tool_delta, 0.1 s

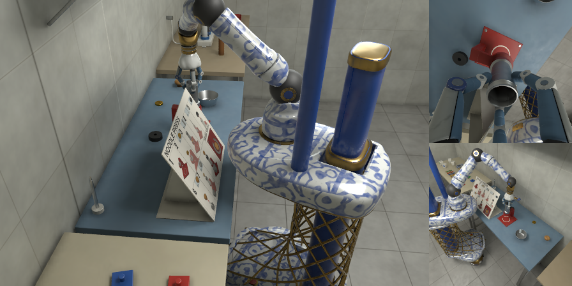R -100 721 1424, 2 100 -3, 97 -2 -23, 41, tips 0 -25 146, 25 15 146, -28 13 146. Base. Camera 928, 0 58 82, 100 1 0

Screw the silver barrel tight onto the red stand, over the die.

R503499502500499558485t501512495i486489494m521490492 B500500500
